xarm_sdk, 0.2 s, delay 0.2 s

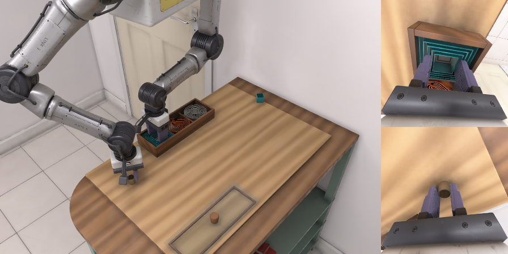R 86 -324 49, 0 0 -100, -64 -77 0, 23. L 36 -125 62, 0 0 -100, -99 15 0, 48. Base. Camera 720 -802 928, -46 59 -66, 81 59 -3
right.set_servo_cartesian([86.0, -324.3, 48.8, 180.0, -0.2, -39.6])
right.set_gripper_position(208)
left.set_servo_cartesian([35.8, -124.6, 61.8, -179.7, 0.0, -98.9])
left.set_gripper_position(436)
base.move(0.0, 0.0, 0.0)

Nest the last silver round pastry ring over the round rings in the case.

right.set_servo_cartesian([86.1, -324.3, 84.0, 180.0, -0.1, -39.6])
right.set_gripper_position(182)
left.set_servo_cartesian([36.0, -123.6, 95.9, -179.7, -0.1, -98.4])
